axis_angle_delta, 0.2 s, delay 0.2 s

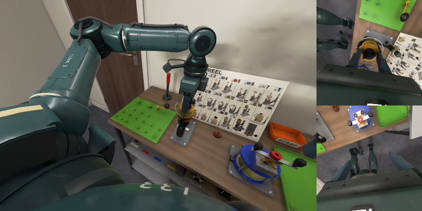R 317 -154 317, 0 0 -100, 0 -100 0, 110. L 416 155 221, 0 0 -100, 99 15 0, 45. Base. Head 37 40. Camera 97 51 483, 61 46 -64, 60 -80 0

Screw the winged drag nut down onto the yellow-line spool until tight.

right position: 0.0 0.0 0.0
left position: 0.0 0.0 0.0; gripper: 0.0
base: 0.0 0.0 0.0
head: -0.1 0.0
